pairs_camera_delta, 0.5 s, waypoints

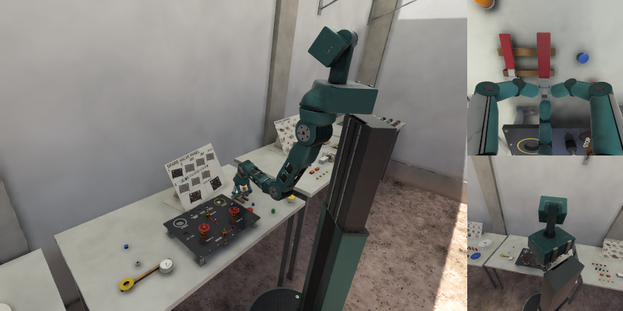R 41 243 1500, -4 91 42, 26 41 -87, 21, tips 0 -20 137, 16 9 137, -16 9 136. Base. Camera 899, 4 -91 -42

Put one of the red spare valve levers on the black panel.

position x=-16 y=-39 z=-101 rotation rx=+0.1 ry=-0.5 rz=-0.2 grip=-14 thumb thumb_x=+0 thumb_y=+6 thumb_z=-4 index index_x=-9 index_y=-6 index_z=-6 middle middle_x=+8 middle_y=-5 middle_z=-5 | base forward=+0 left=+0 turn_left=+0.0
